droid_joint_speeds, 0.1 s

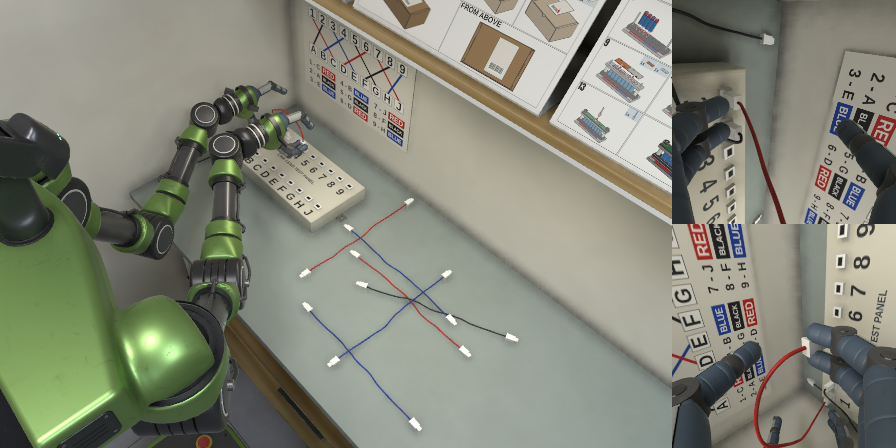R joints -53 51 50 92 52 80, 707 302 205, 82 -1 -58, -58 -1 -82, 36, tips 0 -27 145, 12 26 147, -12 26 147. L joints 32 28 80 68 -34 118, 767 511 136, 80 0 -60, 60 2 80, 86, tips 0 52 146, 12 -51 147, -12 -52 146. Torso joints 519. Base. Camera 1 -626 1218, 43 49 -76, 75 -66 0

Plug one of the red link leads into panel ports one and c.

[0.01, -0.07, 0.14, -0.01, -0.01, 0.01, 0.71, 0.000, 0.000, 0.000, 0.000, 0.000, 0.000, 0.000, 0.000, 0.000, 0.02, -0.14, 0.32, -0.07, 0.01, 0.09, 0.32, 0.000, 0.000, 0.000, 0.000, 0.000, 0.000, 0.000, 0.000, 0.000, 0.000, 0.000, 0.000, 0.00]
